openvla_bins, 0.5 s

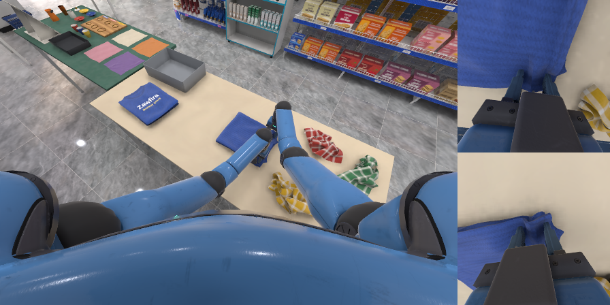R 270 -116 958, 0 46 89, 83 50 -26, 41. L 157 31 879, 0 46 89, 82 50 -26, 42. Base. Head 0 62. Camera 811, 0 -47 -88

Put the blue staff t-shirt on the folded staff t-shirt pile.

126 127 129 126 128 128 91 125 127 129 127 128 128 92 128 128 128 128 128
